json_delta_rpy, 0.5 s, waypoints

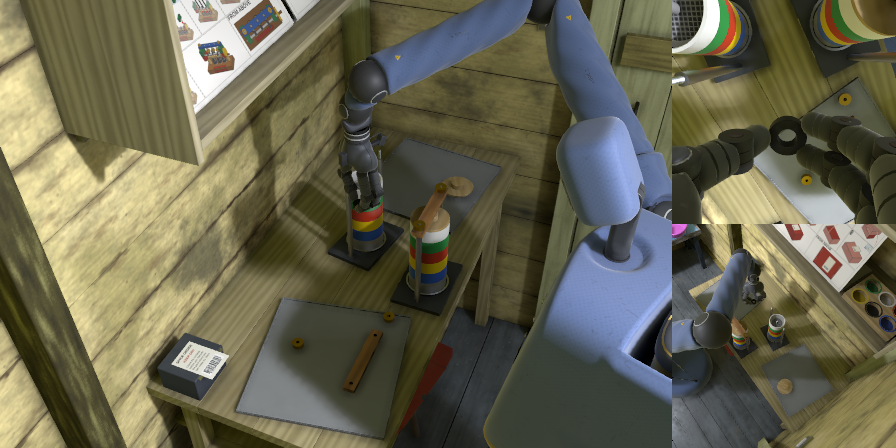R 720 -72 305, 0 1 -100, -98 19 0, 23, tips 0 -23 176, 15 24 178, -15 22 178. Base. Camera -272 932 1432, 56 -52 -65, -71 -70 -5

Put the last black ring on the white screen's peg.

{"arm": {"position": {"x": 79.3, "y": -95.0, "z": 20.7}, "rotation": {"roll": -0.2, "pitch": -0.1, "yaw": -12.9}, "grip": 0.05, "thumb": {"thumb_x": 0.0, "thumb_y": 4.1, "thumb_z": -0.9}, "index": {"index_x": 0.0, "index_y": -3.5, "index_z": -0.7}, "middle": {"middle_x": 0.0, "middle_y": -4.1, "middle_z": -1.0}}}
